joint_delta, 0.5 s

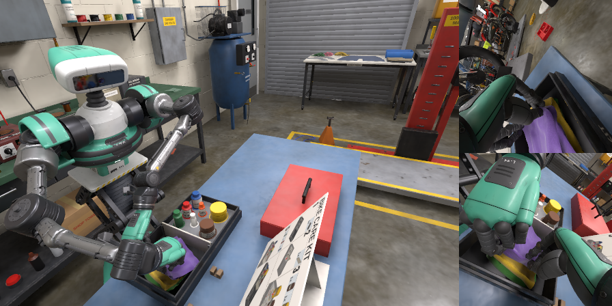R joints 76 33 -57 52 103 -96 -77, 569 -206 67, -14 2 -99, -11 99 4, 0, tips 16 35 125, 27 48 125, 2 48 124, -10 43 56, -22 42 51. L joints 107 -1 -111 80 81 -31 2, 493 -218 69, 33 0 -94, -10 100 -3, 0, tips 14 -36 125, 26 -47 125, 7 -51 127, -10 -43 56, -22 -42 51. Torso joints 228. Base. Camera 983 -445 663, -51 70 -49, 82 56 -5

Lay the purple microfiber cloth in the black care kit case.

R498499500496499502496518t499493499i498515500m504517502r500498506l501498507 L495498497498494503503519t501507499i499481502m499486499r500503510l501503508 B500500500
